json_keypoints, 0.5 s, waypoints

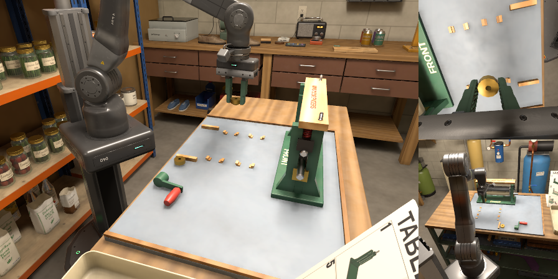R 448 262 170, 0 -1 -100, -90 -43 1, 32. Base. Camera 1025 -314 468, -68 56 -47, 64 77 -1
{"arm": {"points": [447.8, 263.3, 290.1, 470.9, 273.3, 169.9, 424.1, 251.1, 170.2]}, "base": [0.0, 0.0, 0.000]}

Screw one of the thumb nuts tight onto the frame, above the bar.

{"arm": {"points": [520.0, 367.8, 348.7, 525.2, 389.2, 228.7, 514.3, 346.7, 228.7]}}
